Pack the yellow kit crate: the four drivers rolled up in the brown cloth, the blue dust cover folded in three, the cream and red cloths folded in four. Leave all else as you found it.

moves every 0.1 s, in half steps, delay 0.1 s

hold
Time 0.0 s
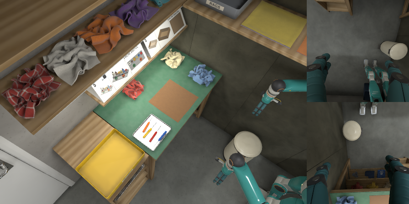C560 R683811427500600500439501421126t500425646i512574647m488574647e757761426 L607822321500600500561500579126t500575645i512426647m488426647e638768254

B501500500
B504501500
B505501500
hold
B502501500
hold
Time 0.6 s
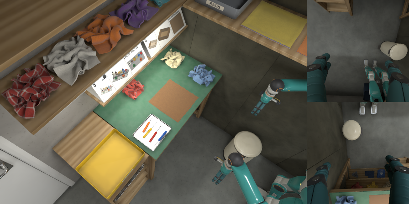C560 R681811428500600500439501421126t500425646i512574647m488574647e756761427 L605822322500600499561500579126t500575645i512426647m488426647e636768254

B502500500
B503500500
B505501500
B505502500
B506502500
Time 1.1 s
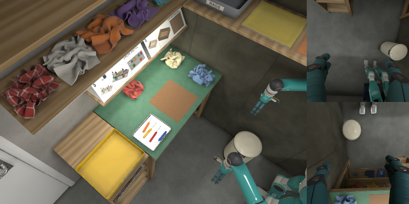C560 R681811428500600500439500421126t500425646i512574647m488574647e754761428 L604822323500600499561500579126t500575645i512426647m488426647e635768255

B507502500
B507501500
B508501500
B508502500
B509503500
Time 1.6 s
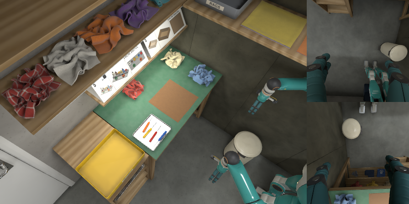C560 R677811430500600500439501421126t500425646i512574647m488574647e751761429 L601822324500600500561500579126t500575645i512426647m488426647e631768257

B509503500
B510502500
B510502500
B510502500
B510503500
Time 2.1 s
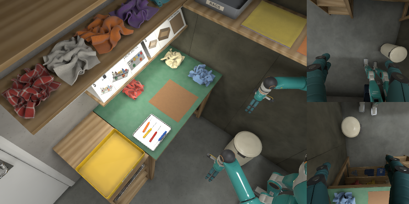C560 R672811432500600500439501421126t500425646i512574647m488574647e746761431 L596822326500600500561500579126t500575645i512426647m488426647e627768259

B511503500
B511503500
B510502500
B510502500
B510502500
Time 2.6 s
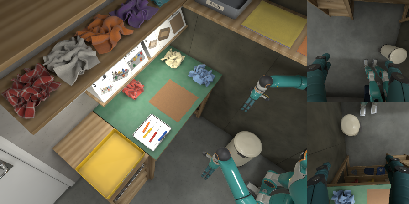C560 R667811434500600500439501421126t500425646i512574647m488574647e740761434 L590822329500600500561500579126t500575645i512426647m488426647e621768261

B510502500
B509502500
B508502500
B508502500
B507502500
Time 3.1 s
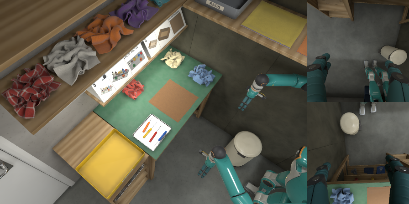C560 R662811437500600500439501421126t500425646i512574647m488574647e736761436 L586822331500600499561500579126t500575645i512426647m488426647e616768263

B507502500
B506502500
B505501500
B504501500
B504501500
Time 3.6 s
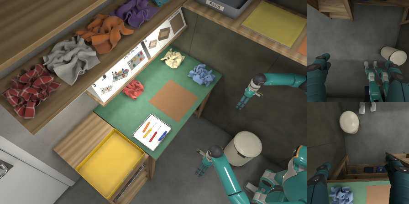C560 R658811438500600500439501421126t500425646i512574647m488574647e732761437 L582822332500600500561500579126t500575645i512426647m488426647e613768265

hold
B502500500
hold
hold
hold
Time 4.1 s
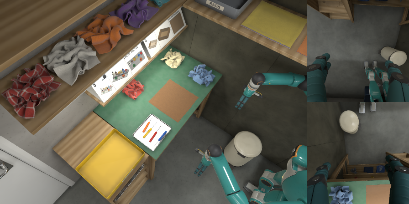C560 R657811438500600500439501421126t500425646i512574647m488574647e731761438 L581822333500600500561500579126t500575645i512426647m488426647e612768265

hold
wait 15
B501502500
B502507500
B505513500
B507519500
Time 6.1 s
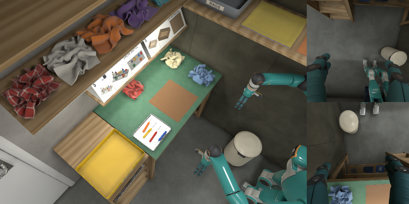C560 R656811438500600500439500421126t500425646i512574647m488574647e730761437 L580822332500600499561501579126t500575645i512426647m488426647e611768265

B509525500
B511529500
B512532500
B512534500
B512535500
